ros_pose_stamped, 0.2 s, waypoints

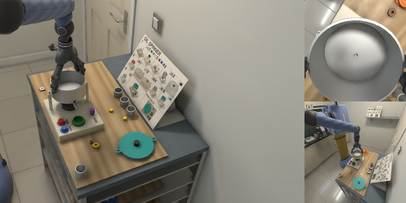R 693 -123 206, -1 -1 -100, 61 79 -1, 147, tips 0 -86 177, 15 84 178, -15 84 178. Base. Camera 807 -1327 1141, 17 74 -65, 98 -14 11
pose: {position: {x: 0.6930, y: -0.1235, z: 0.2056}, orientation: {x: -0.325, y: -0.946, z: 0.006, w: 0.001}}
gripper: {position: 0.1469}
thumb: {thumb_x: 0.0000, thumb_y: -0.0855, thumb_z: 0.1773}
index: {index_x: 0.0152, index_y: 0.0839, index_z: 0.1784}
middle: {middle_x: -0.0152, middle_y: 0.0838, middle_z: 0.1785}
base: {forward: 0.0000, left: 0.0000, turn_left: 0.000}

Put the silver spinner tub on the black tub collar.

pose: {position: {x: 0.6928, y: -0.1232, z: 0.1841}, orientation: {x: -0.325, y: -0.946, z: 0.006, w: 0.001}}
gripper: {position: 0.1320}
thumb: {thumb_x: 0.0000, thumb_y: -0.0647, thumb_z: 0.1817}
index: {index_x: 0.0152, index_y: 0.0664, index_z: 0.1824}
middle: {middle_x: -0.0152, middle_y: 0.0664, middle_z: 0.1824}
base: {forward: 0.0000, left: -0.0001, turn_left: 0.000}
